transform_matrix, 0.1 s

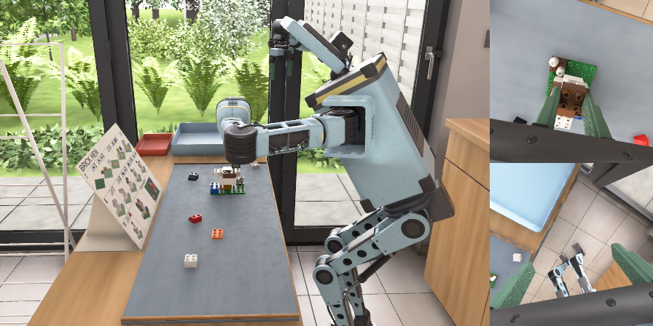R 459 -320 1111, 0 0 -100, -38 -93 0, 110. L 455 208 877, 0 -1 -100, -45 89 0, 31. Base. Camera -136 1547 1446, 36 -86 -36, -92 -38 0
right matrix: 0.926 -0.377 -0.003 0.459 -0.377 -0.926 0.001 -0.320 -0.003 0.001 -1.000 1.111; gripper: 0.110
left matrix: -0.893 -0.450 -0.003 0.455 -0.450 0.893 -0.007 0.208 0.006 -0.004 -1.000 0.877; gripper: 0.031
base: 0.000 0.000 0.000

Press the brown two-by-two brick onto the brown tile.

right matrix: 0.926 -0.377 -0.003 0.459 -0.377 -0.926 0.001 -0.320 -0.003 0.001 -1.000 1.110
left matrix: -0.893 -0.450 -0.001 0.455 -0.450 0.893 0.002 0.208 0.000 0.002 -1.000 0.874; gripper: 0.022
